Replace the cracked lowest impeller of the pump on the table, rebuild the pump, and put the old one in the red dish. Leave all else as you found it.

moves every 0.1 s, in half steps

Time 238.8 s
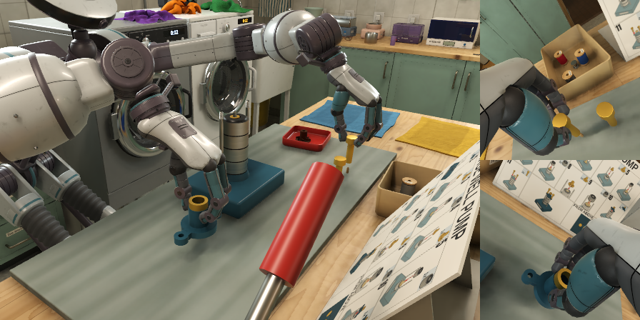C526 R483592395500600500582500443026t521536653i533581654m509583655e356565368 L570588470500600500413500549017t522461653i534423654m509425654e511554591

R503476512 L500472500
R506454523 L499446503e496470495
R510430537e518486501 L492420506e493458499
R510414546e543464507 L481408515e491454504
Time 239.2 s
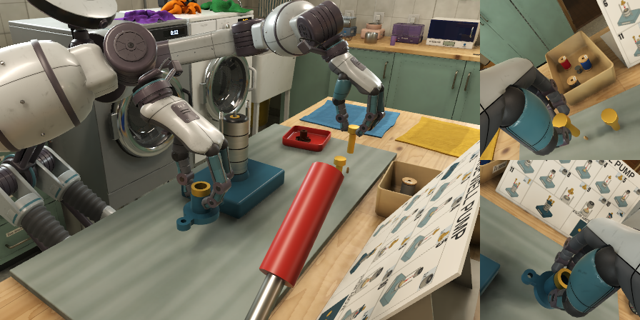C526 R485584398501600500582500443026t521536653i533581654m509583655e360562368 L570579470500600500413500549017t522461653i534423654m509425654e510549591

R513408551e551456510 L463408526500504500500e490458522
R515402552e554452512 L450420539500506500500e490462540
R515402552500498500500m500486494e552452513 L436428547500506500500
R514404555 L427430551500506500500
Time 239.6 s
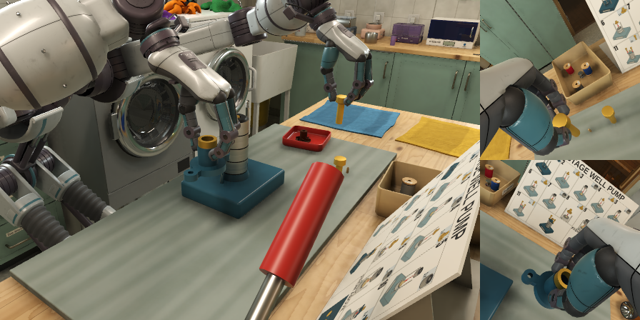C526 R488566409500600500582500443026t521536653i533581654m509583654e370553371 L560563477500600500415500552017t522461653i534423654m509425654e507541598

R516408559499500498500 L423430553501506502500
R518420569 L423430553501506502500
R523438579 L429436551501506502500e482472548
R527458591 L434440548501506502500e482472546
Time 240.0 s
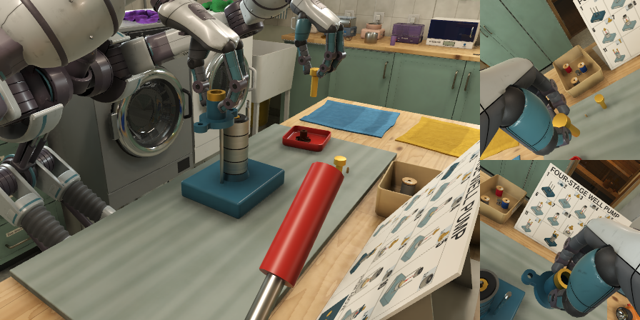C526 R491550422501600500582499443026t521535653i533581654m509583654e383544375 L545549487501600500417501555017t522461653i534423654m509425654e504536608

R527478598 L447452538501506502500e484476536
R526490596 L462464528
R523498579 L478482515
R520500561
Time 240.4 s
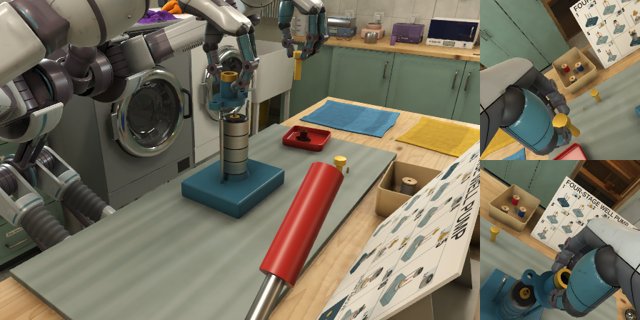C526 R497548441501600500582499443026t521535653i533581654m509583654e397538381 L537542493501600500418501558017t522461653i534423654m509425654e502533614

R512506541e524488513
R505512526
R501508513
hold
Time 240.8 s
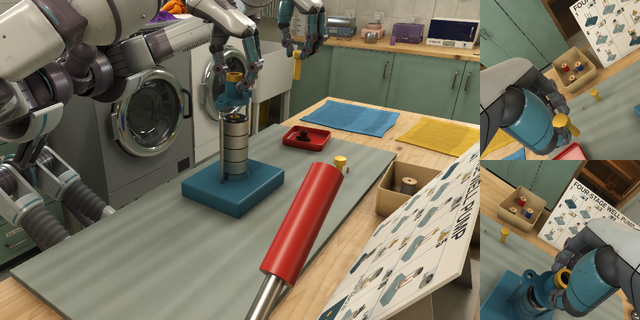C526 R498550447501600500582499443026t521535653i533581654m509583654e401536384 L537542493500600500418500558017t522461653i534423654m509425654e502533614

hold
R500498500
hold
hold
R498506501
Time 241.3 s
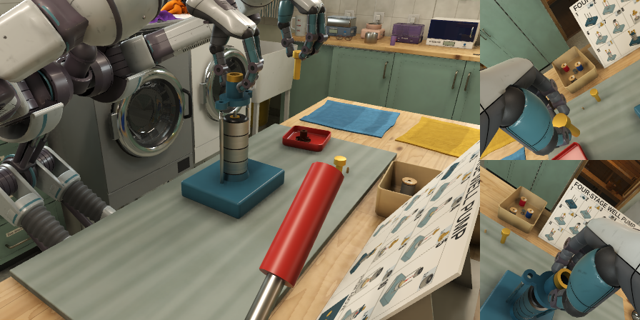C526 R499550447501600500582499443026t521535653i533581654m509583654e401537384 L537542493500600500418500558017t522461653i534423654m509425654e502533614

R500514500501502497500
R500520500
R500518500500502500500
Rt502523493
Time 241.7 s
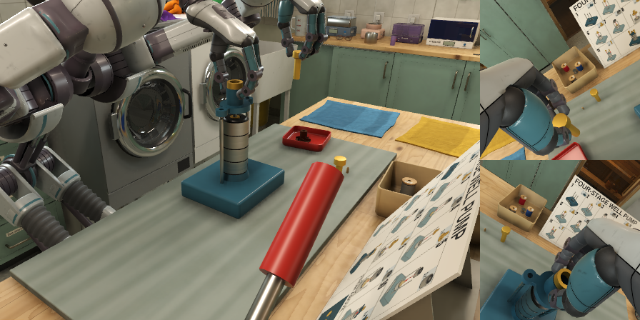C526 R499554447502600500582499442026t521535653i533581654m509583654e400538383 L537542493500600500418500558017t522461653i534423654m509425654e502533614

hold
hold
R498508501
R498520501
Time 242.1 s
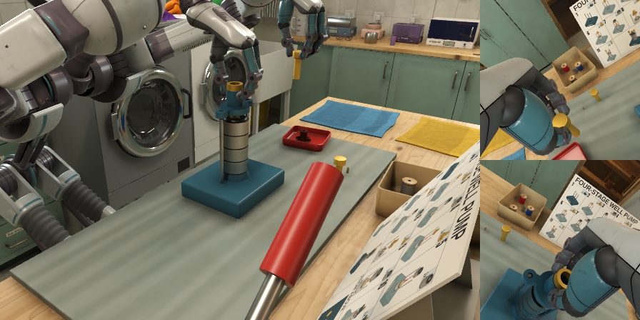C526 R499556447502600500582499442026t521535653i533581654m509583654e400539383 L537542493500600500418500558017t522461653i534423654m509425654e502533614

R500522500
R502516499
R500512500
R498510501
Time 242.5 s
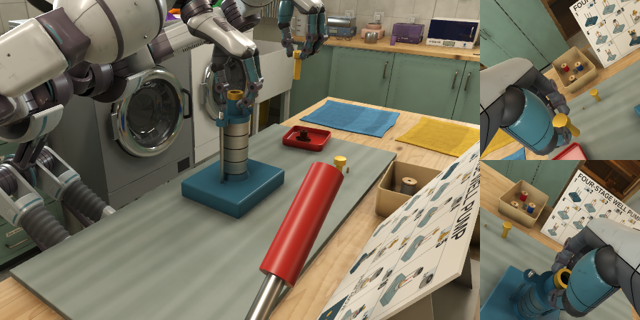C526 R499559447502600500581499442026t521535653i533581654m509583654e400541382 L537542493500600500418500558017t522461653i534423654m509425654e502533614

hold
hold
R500504500 Lt503475491m499510496
hold
hold
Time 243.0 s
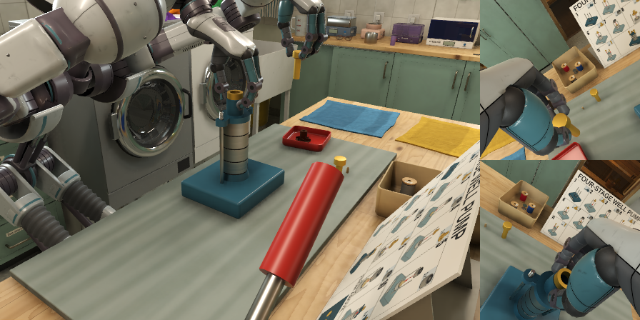C526 R499559447502600500582499442026t521535653i533581654m509583654e400541382 L537542493500600500418500558017t522461653i534423655m508425654e502533614

Rt501512497i499495499m500493498
Rt500499500i500499500m500499500
Ri500501500m500501500
R500500500
R498480501t500500499i500501500m500501500
R497454499t500499500i500501500m500501500
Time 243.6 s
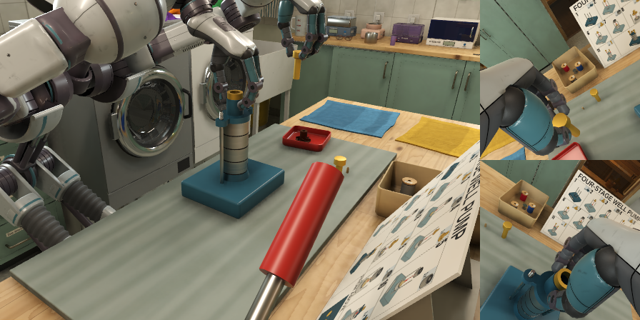C526 R499558447501600500582499442031t521533653i534583654m509585654e400541382 L537542493500600500418500558017t522461653i534423655m508425654e502533614

R495430494t500495500i500505500m500505500
R490426487t500491500i500509500m500508500e490466507 L497498499
R479438468t500491500i500509500 L487494486
R467458447i500505500 L474488468
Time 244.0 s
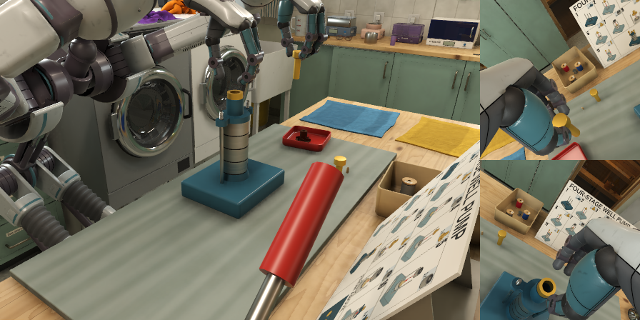C526 R497545444502600500582499442046t521526653i534591654m509592655e398535383 L536542493500600500418500558017t522461653i534423655m508425654e502532613

R455480426 L461480448
R447494414 L451476437
R442502408 L446474430e496466443
R440502409e412528468 L443474429e493464437
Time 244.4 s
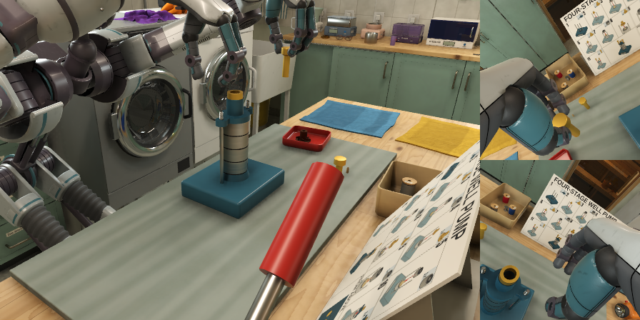C526 R487542428502600500582499442049t521523653i534592654m509593655e384540377 L527538481500600500418500558017t522461653i534423655m508425654e502528603

R440500409e410526473 L441474430e492466435
R439500407 L441478428e491470434
R440502404501502502500 L442482427e489470433
R440502404 L442484426e488472431
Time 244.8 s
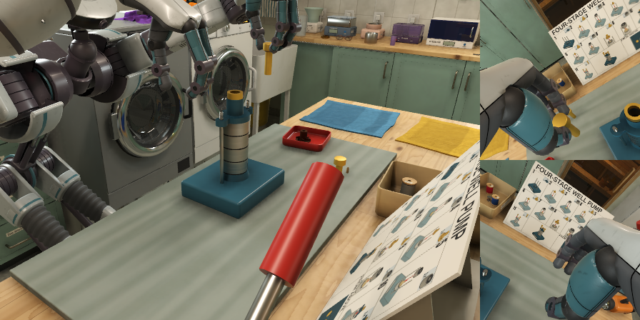C526 R475543410502600500581499442049t521523653i534592654m509593655e367546372 L515533467500600500418500558017t522461653i534423655m508425654e500521589

R441502406 L442486426e486474432
R439502407498500501500 L440488426e484476432
R439502407 L441488428e482476431
R439500407 L443488429497500499500e480478432
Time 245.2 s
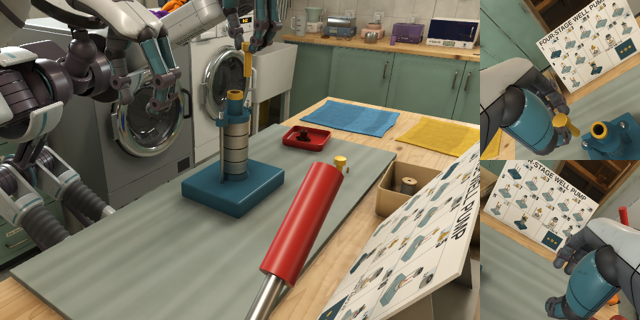C526 R463543390501600500581499442049t521523653i534592654m509593655e351552370 L504531452500600500418500558017t522461653i534423655m508425654e497516575

R444500411 L448492436e480482439
R449500418 L456500443e483488444
R461500434 L464516455e489496457
R471502452499500503500 L473532464t502476492i497515495m500510496e497506469
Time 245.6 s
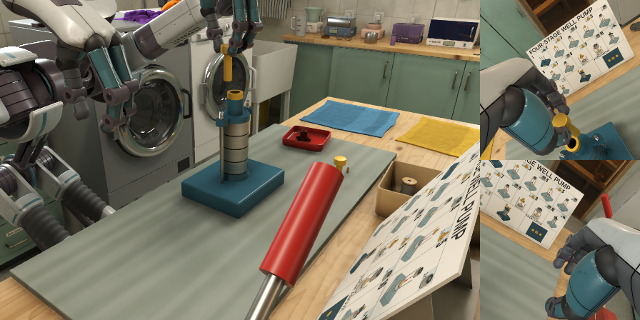C526 R452543374501600500581499442049t521523653i534592654m509593655e340557370 L494531440500600499418501558017t522461653i534423655m508425654e494513564

R485502476 L484538479e503512483
L493534490e507514490
L497522499e506510499
hold
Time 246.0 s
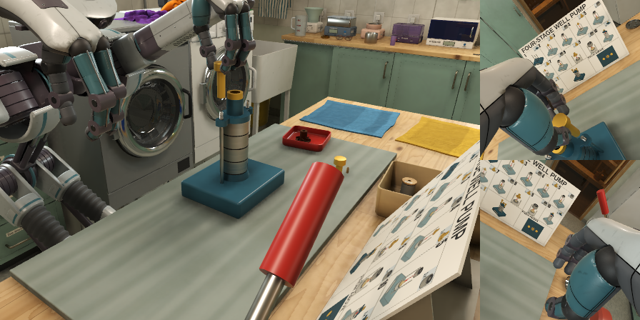C526 R450543371500600500581500442049t521523653i534592654m509593655e338558370 L492538437500600499418501558017t521461653i533423655m508425654e494515561

hold
hold
L500500500
L501508502
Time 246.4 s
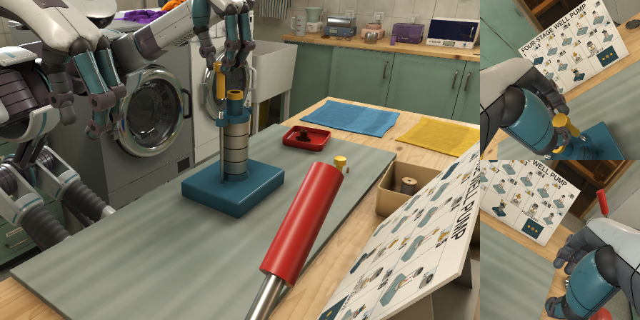C526 R450543371500600500581500442049t521523653i534592654m509593655e338557370 L492538437500600499418501558017t521461653i533423655m508425654e495515561

L501522502
L501530502
L500532500
L500522500
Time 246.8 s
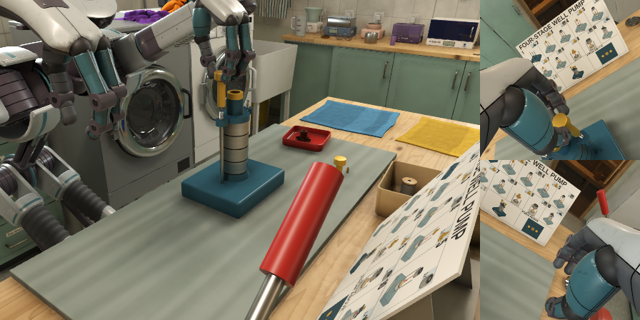C526 R450543371500600500581500442049t521523653i534592654m509593655e338557370 L492543437500600499418501558017t521461653i533423655m508425654e496518562

L498512501
hold
hold
hold
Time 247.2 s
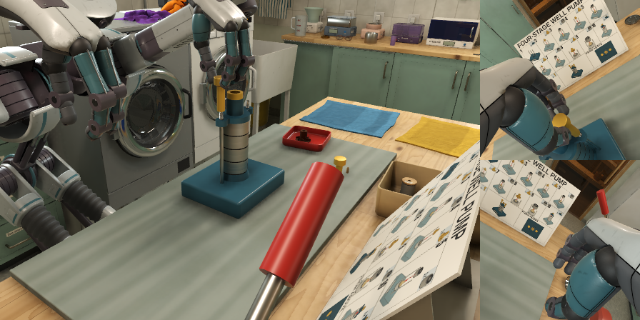C526 R450543371500600500581500442049t521523653i534592654m509593655e338557370 L492544437500600499418501558017t521461653i533423655m508425654e497519562

L502500499
L501504497
L499508498
L500512500
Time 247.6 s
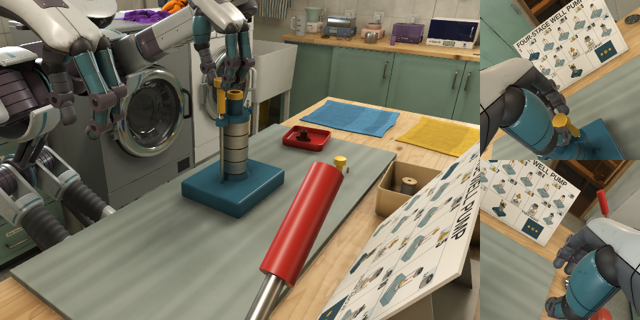C526 R450543371500600500581500442049t521523653i534592654m509593655e338557370 L492546437500600499418501558017t521461653i533423655m508425654e497519562

L500512500
L500512500
L500510500e500500504
L500508500
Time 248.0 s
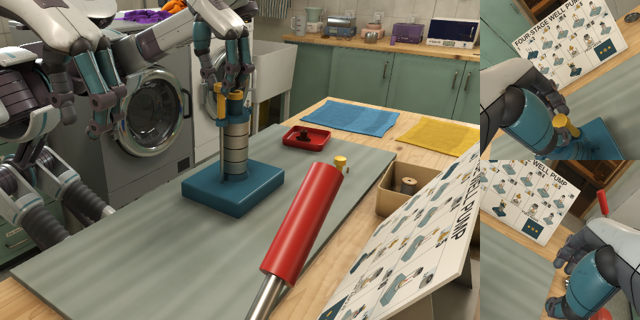C526 R450543371500600500581500442049t521523653i534592654m509593655e338558370 L492548437500600499418501558017t521462653i533423655m508425654e497520562

L500498500
hold
hold
hold
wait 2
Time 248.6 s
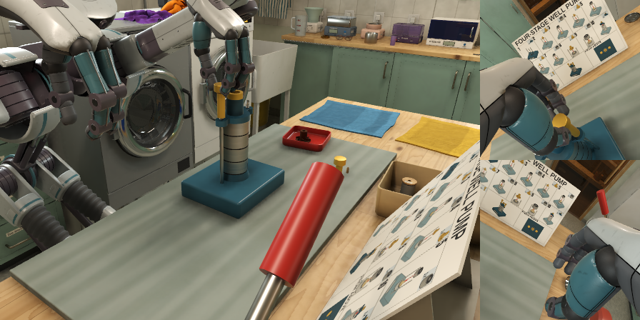C526 R450543371500600500581500442049t521523653i534592654m509593655e338558370 L492548437500600499418501558017t521462653i533423655m508425654e497520563

L500500500499536498500
L500500500499570498500
L503500501500590500500
L503500501500590500500e533572518
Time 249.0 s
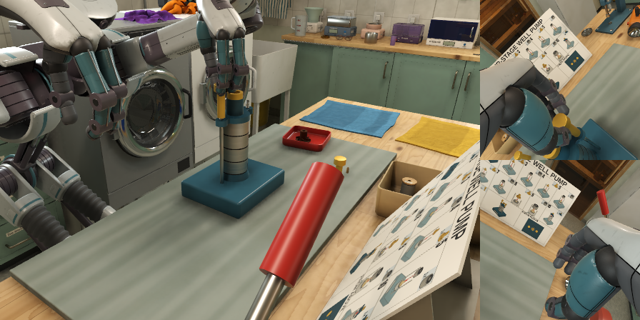C526 R451543371500600500581500442049t521523653i534592654m509593655e338558370 L492548437501600499453501588017t522461653i533423655m508425654e502529567

L500500500500590500500
L500500500500590500500
L502500499501590502500e513562470
L502498499501584502500
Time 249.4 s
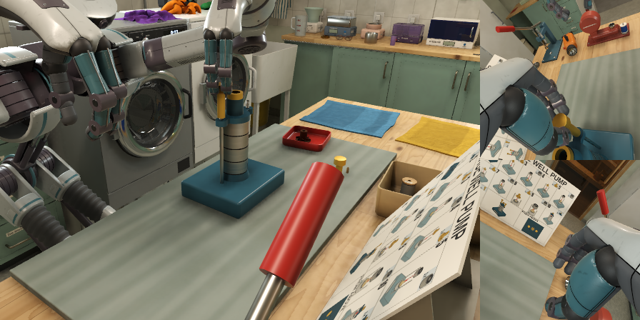C526 R451543371500600500581500442049t521523653i534592654m509593655e338558370 L492548437501600499513501599017t522461653i533423655m508425654e506542565

L500494500500554500500
L500492500500522500500
L498490501t501475491i498515495m500508496
hold
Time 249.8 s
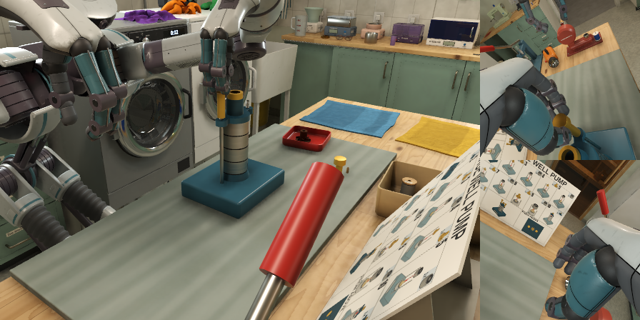C526 R451543371500600500581500442049t521523653i534592654m509593655e338558370 L492548437501600499529501596017t522461653i533423655m508425654e506546561

L498490501500500500500
hold
hold
L533496489502500499500t500487497i499508498m500505499
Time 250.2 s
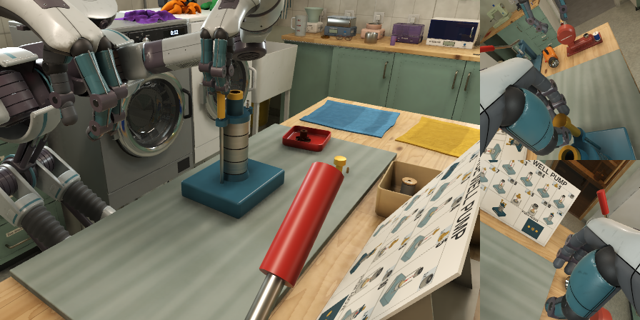C526 R451543371500600500581500442049t521523653i534592654m509593655e338558370 L492548437501600499529501596017t522461653i534423655m508425654e506546561

L559502484503500501500t501500500i500500501m500501500
L543504507t499500500i499501500m500497501
L493510536t500506501i499501499m500495501e510506535
L441504543t500505500i500499499m500496500e509498544
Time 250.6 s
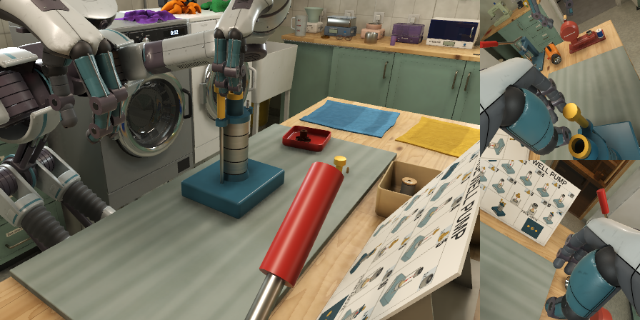C526 R451544370500600500581500442049t521523653i534592654m509593655e338558370 L497548438500600499528501596023t522461653i533411657m508424654e507547561

L410504528i500504498m500497500e504494522
L424502498t500504500i500510497m500496500e497494493
L455504470i499504498e491494460
L525504453i500499500e489500452
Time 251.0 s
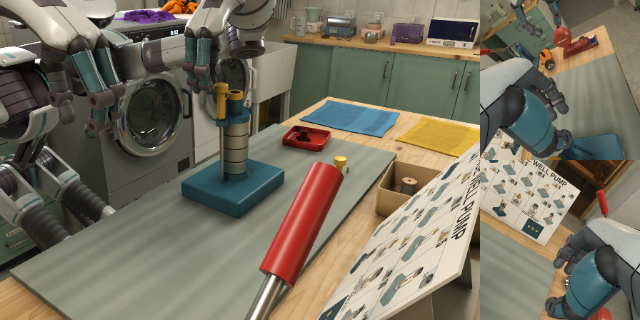C526 R450543371500600500581500442049t521523653i534592654m509593655e338558370 L485547437501600500529500596025t522465653i533420654m508420654e506546561

L571506454m500499500e490502459
L587506484e497500484
L577508513
L524504537t494492499
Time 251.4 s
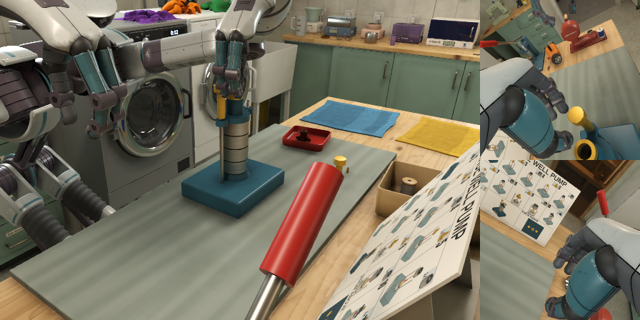C526 R451543371500600500581500442049t521523653i534592654m509593655e338557370 L500548435500600500529500596028t522467653i533418654m508419654e505546557

L469502552t498498500
L424496541t500500501m501499500
L407500519t501501500e501494513
L436500485i500511498e493486481
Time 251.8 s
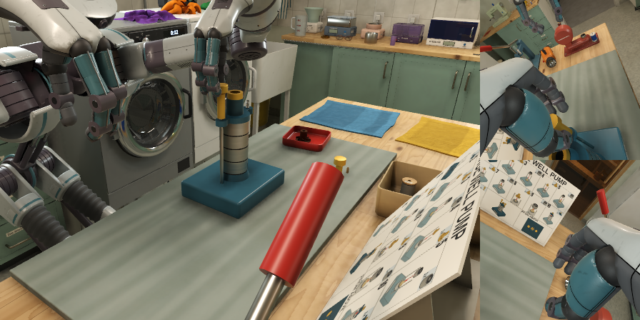C526 R450543370500600500581500442049t521523653i534592654m509593655e338557370 L487548440501600500529500596030t521466653i534417655m509414655e507547563

L478502462i500503500m501508498
L539500451i500501500m500502500
L576506459i500499500
L584502490
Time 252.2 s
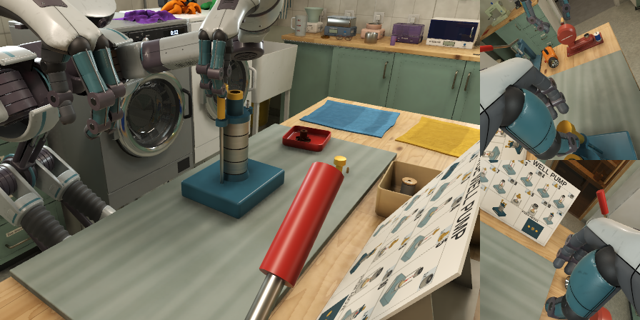C526 R450543371500600500581500442049t521523653i534592654m509593655e338557370 L494548433500600500529500596036t526474654i534419654m509418655e505546556

L566506518t491490499e506502517
L509504544
L456498553t499498500
L420496537t501500500
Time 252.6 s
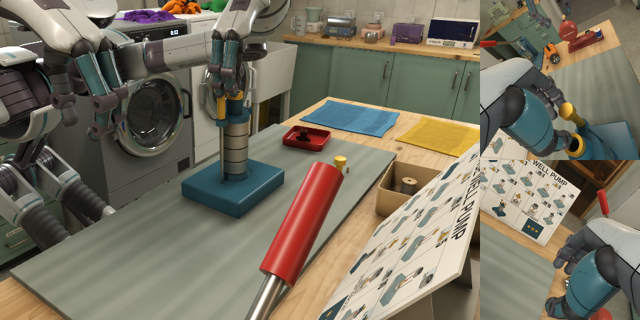C526 R451544370500600500581500442049t521523653i534592654m509593655e338557370 L495548439500600499529501596033t521466653i534407656m509418655e507547562

L411498512i500510499
L442500480i499510499e493488479
L491500456i500502500m500507498
L547502450m500502499
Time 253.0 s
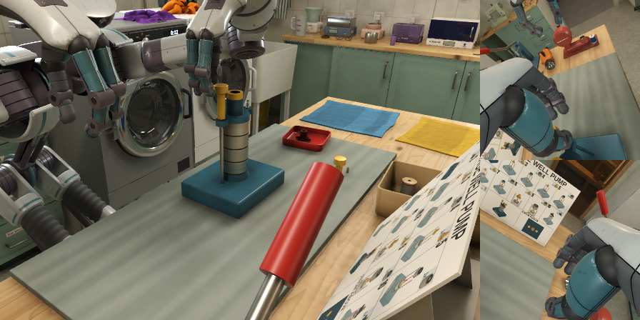C526 R450543371500600500581500442049t521523653i534592654m509593655e338557370 L487548435500600500529500596027t522466653i534419655m509418655e506545560

L581504465
L583504499t494498499i500499500m500499500
L560506525t489489498e508508527
L499502547t497496499e513504547
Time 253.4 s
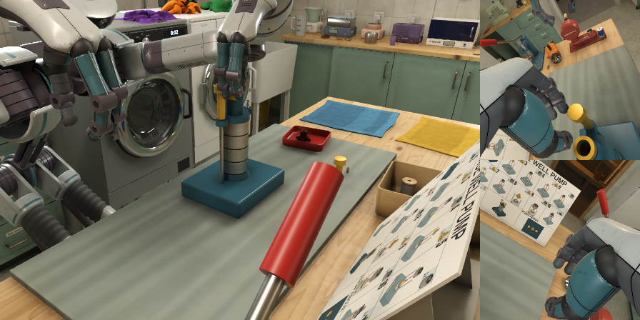C526 R451544370500600500581500442049t521523653i534592654m509593655e338557370 L500549436500600500529500596028t521466653i534418655m509418654e506547558

L446496551t500499500e511498548
L415496530e505498526
L414500504i500512498e499496498
L453500473i500508498m501507498e492492473
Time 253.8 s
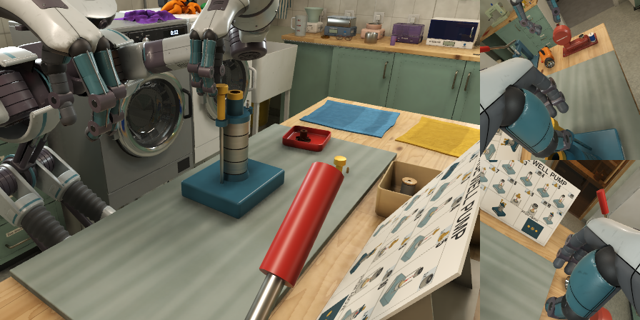C526 R450543370500600500581500442049t521523653i534592654m509593655e338558370 L486548439501600500529500596029t521466653i534418655m509416655e507547563

L507500453i500502500m500506499
L558506454i500499500m500501500
L583502470
L579504503t492495499i500499500
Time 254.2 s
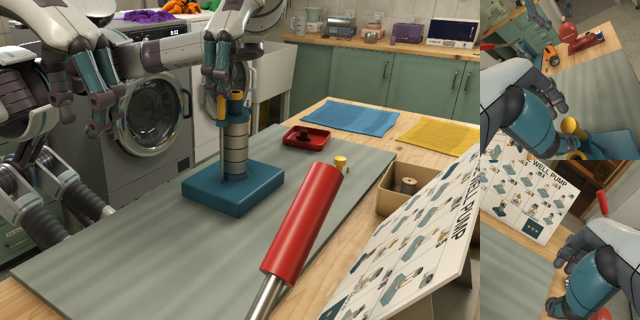C526 R450543371500600500581500442049t521523653i534592654m509593655e338557370 L496548433500600500529500596032t523470654i534418654m509418654e505546556

L545504530t493490498e509508529
L486500551t499497499e513500551
L438496551t501500500
L412498525
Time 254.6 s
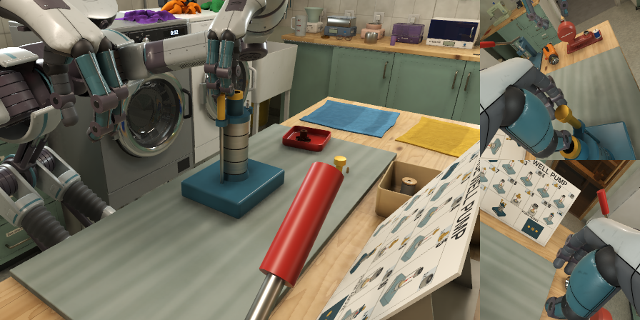C526 R451543370500600500581500442049t521523653i534592654m509593655e338558370 L493549440500600499528501596034t521466653i534410656m508413655e507547563

L423500500i500513498
L477502484m501509498
L539500480i500501500e495498480
L550502484m500501500
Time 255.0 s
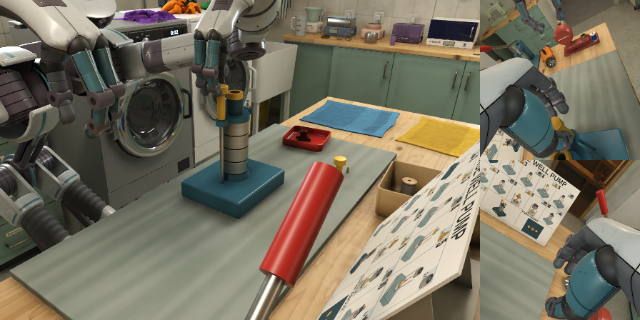C526 R450543371500600500581500442049t521523653i534592654m509593655e338557370 L491548437500600500529500596028t521467653i534419654m509418654e507547561

L525502493
Li500499500
hold
hold
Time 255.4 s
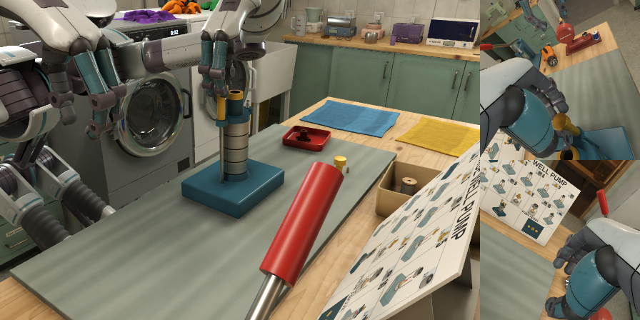C526 R450543371500600500581500442049t521523653i534592654m509593655e338557370 L492549437500600500529500596028t522466653i534418654m509418655e506547560

hold
hold
L504502498
hold
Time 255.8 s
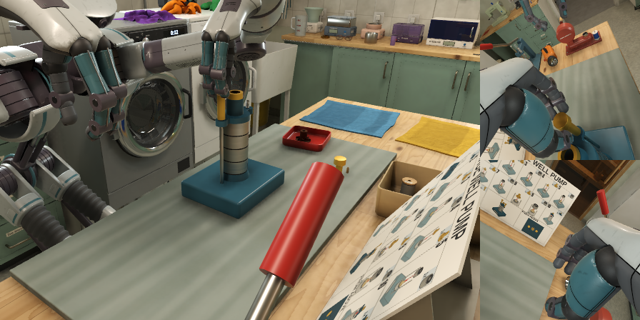C526 R450543371500600500581500442049t521523653i534592654m509593655e338557370 L493549437500600500529500596028t522466653i534418654m509418655e506547560

hold
hold
L465500510
L440500512
L460500490
